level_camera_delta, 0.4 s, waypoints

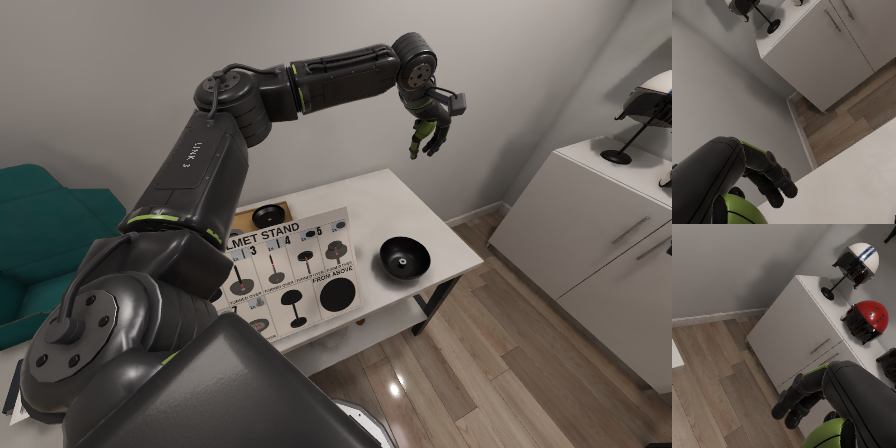R 501 286 194, 0 100 0, 60 0 80, 34, tips 15 22 124, 24 72 125, 6 71 125, -10 40 66, -22 39 60. L 207 302 526, -7 99 11, -86 -1 -51, 30, tips 15 -24 124, 24 -69 125, 6 -69 125, -10 -40 66, -21 -39 60. Base. Head 37 46. Camera 673, 0 73 69, 100 0 0

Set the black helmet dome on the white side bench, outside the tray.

R499500500500500500501t500500500i501500500m500500500r500500500l500500500 L445506527499527504501t500500500i500500500m500500500r500500500l500500500 B500500500
